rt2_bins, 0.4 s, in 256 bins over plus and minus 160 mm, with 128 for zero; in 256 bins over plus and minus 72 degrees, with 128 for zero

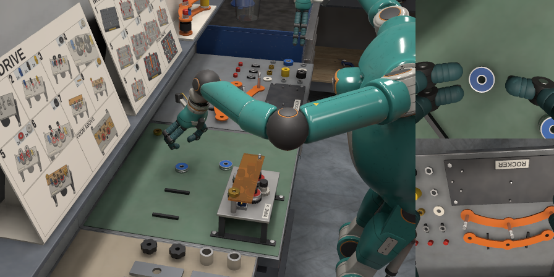R 321 -296 253, 0 0 -100, -1 100 0, 126, tips 0 -75 146, 12 74 147, -12 74 147. L 600 209 81, 35 -16 -92, -63 -77 -11, 37, tips 0 27 130, 12 -27 131, -12 -27 130. Base. Camera 215 1522 919, 20 -83 -52, -97 -23 0

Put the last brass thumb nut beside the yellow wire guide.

0 128 128 128 128 128 128 0 128 128 128 128 128 128 128 128 128 178 62 106 123 116 161 181 128 128 128 128 128 128 128 128 128 128 128 128
